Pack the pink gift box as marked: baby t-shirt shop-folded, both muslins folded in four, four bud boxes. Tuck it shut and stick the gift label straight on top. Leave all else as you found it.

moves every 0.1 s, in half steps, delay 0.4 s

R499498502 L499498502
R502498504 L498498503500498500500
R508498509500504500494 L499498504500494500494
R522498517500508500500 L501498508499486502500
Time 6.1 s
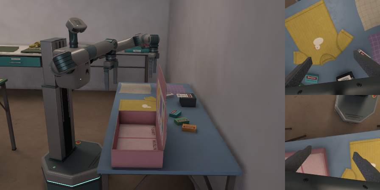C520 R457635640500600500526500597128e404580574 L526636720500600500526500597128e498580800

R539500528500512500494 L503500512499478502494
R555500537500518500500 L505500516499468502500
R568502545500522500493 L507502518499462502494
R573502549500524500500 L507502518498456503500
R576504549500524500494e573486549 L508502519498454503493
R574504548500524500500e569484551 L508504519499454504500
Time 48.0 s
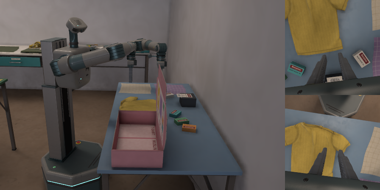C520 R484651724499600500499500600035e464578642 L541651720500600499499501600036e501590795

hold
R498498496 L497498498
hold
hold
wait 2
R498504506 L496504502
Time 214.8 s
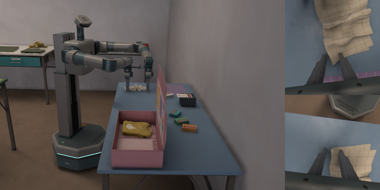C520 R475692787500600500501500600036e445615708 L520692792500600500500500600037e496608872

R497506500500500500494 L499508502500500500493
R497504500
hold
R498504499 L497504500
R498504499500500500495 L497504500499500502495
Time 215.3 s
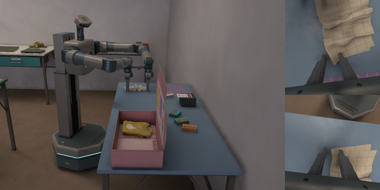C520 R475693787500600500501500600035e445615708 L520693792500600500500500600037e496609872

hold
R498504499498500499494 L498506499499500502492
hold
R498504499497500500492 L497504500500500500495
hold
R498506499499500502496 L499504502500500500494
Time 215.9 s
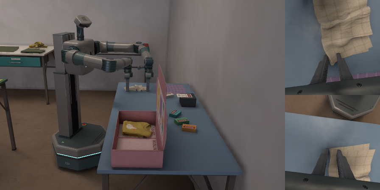C520 R475693787500600501501499600026e444615708 L520693792500600500500500600026e496609872

R498504499
R497504500500500500495 L498506503
R497504500500500500495
hold
hold
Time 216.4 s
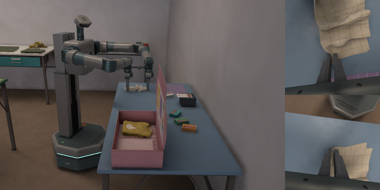C520 R475693787500600500501500600009e445615708 L520693792500600500501500600008e496609872

L498504503
hold
hold
L498506503
hold
hold
hold
hold
hold
hold
L498504503
hold
L498506503
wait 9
L498504503
hold
R497506500 L498506503
hold
R497504500
hold
hold
hold
hold
hold
hold
L498504503
hold
L498506503
hold
hold
hold
hold
hold
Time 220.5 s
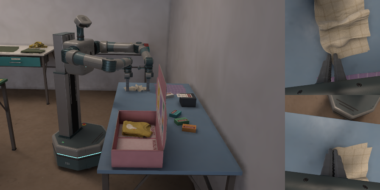C520 R475693787500600500501500600002e444615708 L520693792500600500501500600008e496609872

hold
hold
R497506500
hold
R497504500
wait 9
R496502502 L498502503
R496498502 L498498503
R493490502 L500490503
R491480505 L500482503500500500495
R488468506 L500468503
R487460507 L502460501
R484454508 L503452502
R484450508 L504448501
R482446507 L503446502
R482444507 L503446502
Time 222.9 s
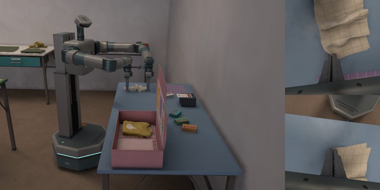C520 R474691787500600500501500600002e445614708 L521691792499600500501500600002e496608872

R481444505 L502444501
R482446507 L502444501
R482446507 L503444500
R481446505 L504444501
R481444505 L503446500
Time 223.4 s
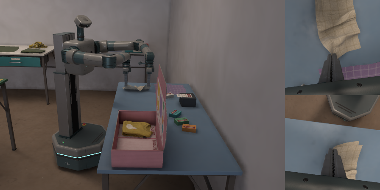C520 R471681789500600500501500600002e444608708 L522681792500600500500500600002e496603873

R484444505 L503444500
R484446505 L503444500
R484446505e496462505 L502446501
R481448505 L502448501
R484452505 L502450501
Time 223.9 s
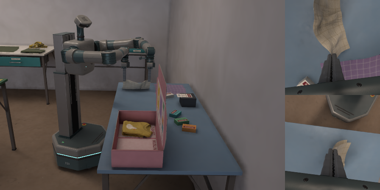C520 R468669790500600500501500600002e444601708 L523670792499600500501500600002e495597873

R485458503 L502458501
R488466503 L500466500
R492476501 L500474500
R493484502 L500482500
R496490502
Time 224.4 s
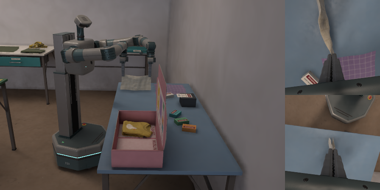C520 R464659791500600500501500600002e443593709 L524659792499600500501500600002e495591872

L497496500498498499500
L497498500
hold
hold
hold
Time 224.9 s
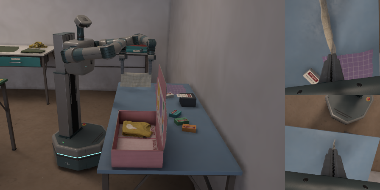C520 R463654791500600500501500600002e442590709 L524654792500600500501500600002e494589872

hold
hold
hold
hold
hold
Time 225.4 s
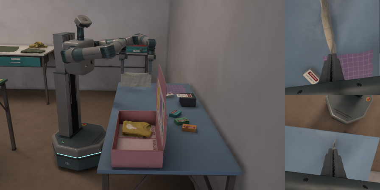C520 R463654791500600500501500600002e442590709 L524654792500600499500501600002e494589872

hold
hold
hold
hold
hold
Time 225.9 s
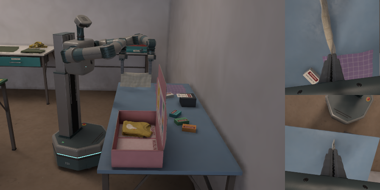C520 R463654791500600500501500600002e442590709 L524654792500600499500501600002e494589872

hold
hold
hold
hold
hold
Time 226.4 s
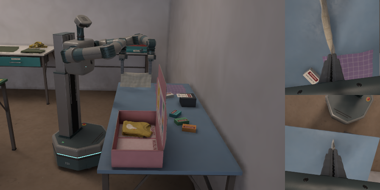C520 R463654791500600500501500600002e442590709 L524654792500600500500500600002e494589872

hold
R497500500498500499500 L499500502
R497504500 L499504502
R497512500496500499500 L500510500498502499500
R497520500494500501500 L498516499496502499500
